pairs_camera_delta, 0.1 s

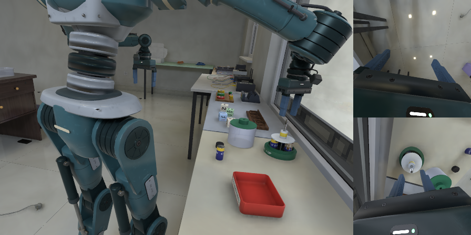R 399 -18 751, -6 94 33, -94 6 -34, 42. L -170 -182 1103, -6 94 33, -85 -22 48, 110. Base. Camera 369, 6 -94 -33

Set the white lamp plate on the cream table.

R: position x=+1 y=+4 z=+1 rotation rx=-0.1 ry=+0.0 rz=-0.2 | L: position x=+0 y=+0 z=+0
